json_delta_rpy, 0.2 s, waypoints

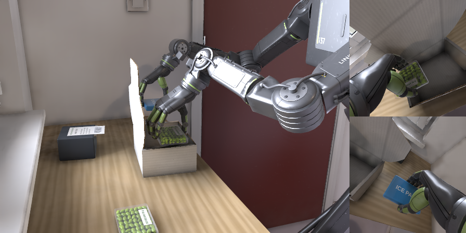R 580 -309 122, -1 11 -99, 99 13 1, 71, tips 15 3 124, 21 89 125, 4 90 125, -13 90 122, -27 86 109. L 547 -13 121, 1 -10 -100, -99 -15 0, 74, tips 15 -2 124, 21 -91 125, 4 -91 125, -13 -91 121, -28 -89 109. Base. Camera 614 893 458, -9 -95 -31, -100 9 -1

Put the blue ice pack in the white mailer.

{"right": {"position": {"x": 0.1, "y": 0.3, "z": 0.4}, "rotation": {"roll": 0.1, "pitch": 0.1, "yaw": 0.1}, "grip": 0.59, "thumb": {"thumb_x": 0.0, "thumb_y": 10.9, "thumb_z": 0.1}, "index": {"index_x": 0.0, "index_y": -7.2, "index_z": 0.1}, "middle": {"middle_x": 0.0, "middle_y": -3.2, "middle_z": -0.1}, "ring": {"ring_x": 0.0, "ring_y": -1.0, "ring_z": 0.0}, "little": {"little_x": 0.0, "little_y": 0.9, "little_z": 0.0}}, "left": {"position": {"x": 6.9, "y": -46.2, "z": 0.7}, "rotation": {"roll": -0.4, "pitch": 0.2, "yaw": -0.7}, "grip": 0.61, "thumb": {"thumb_x": -0.5, "thumb_y": -12.0, "thumb_z": 0.1}, "index": {"index_x": 0.0, "index_y": 6.3, "index_z": 0.3}, "middle": {"middle_x": 0.0, "middle_y": 3.6, "middle_z": 0.0}, "ring": {"ring_x": 0.1, "ring_y": 2.0, "ring_z": 0.0}, "little": {"little_x": 0.3, "little_y": -0.2, "little_z": -0.5}}}
